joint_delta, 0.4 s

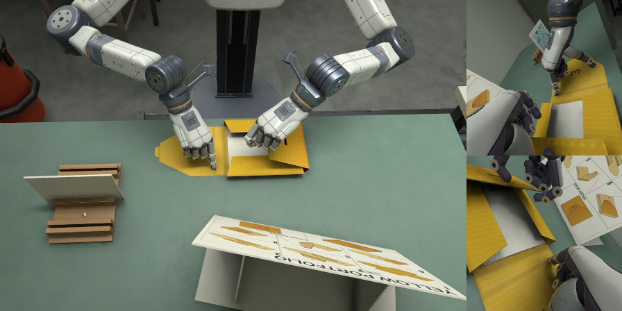R joints 62 46 -65 107 58 -66 25, 567 -140 10, 0 -1 -100, 85 53 0, 76, tips 15 -15 121, 15 108 123, 6 44 74, -10 40 67, -21 39 60. L joints 60 29 -54 97 69 -65 -5, 581 18 62, 9 -14 -99, -49 85 -17, 30, tips 15 -16 107, 16 -78 108, 6 -44 74, -10 -40 66, -22 -39 60. Torso joints 565. Camera 1067 -108 832, -50 5 -86, 5 100 3

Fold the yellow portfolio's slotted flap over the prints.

R478504493498477526506485t504507502i501500499m500500500r500500500l500500500 L469524501504478521510500t501500500i500500500m500500500r500500500l500500500 T499
